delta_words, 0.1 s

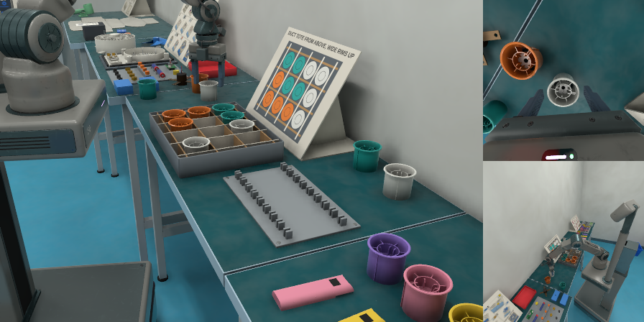R -109 415 1486, 0 100 1, 92 0 -40, 79. Base. Camera 1236, 0 43 90, 100 1 0

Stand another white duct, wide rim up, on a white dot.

R down 2 tipaway 0 B500500500
